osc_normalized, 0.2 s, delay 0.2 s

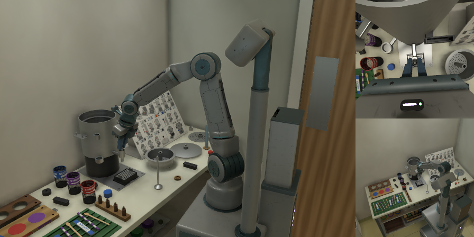R 541 2 169, 34 -6 -94, -18 -98 0, 13. Base. Camera -273 1097 842, 41 -83 -38, -90 -44 -1

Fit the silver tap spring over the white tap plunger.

[0.000, 0.001, -0.006, 0.000, 0.000, 0.000, 0.82, 0.000, 0.000, 0.000]
